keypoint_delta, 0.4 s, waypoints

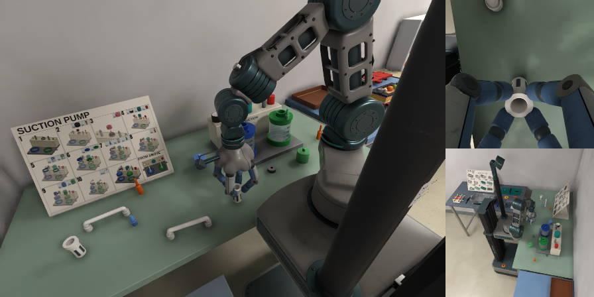R 0 467 440, 0 100 0, 31 0 95, 27, tips 0 -24 157, 23 0 157, 0 22 157, -23 0 157. Base. Camera 534, -5 59 81, 100 9 0

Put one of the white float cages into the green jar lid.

R525433541506501513497501485t500511495i482500491m500483492r518500491 B500500500
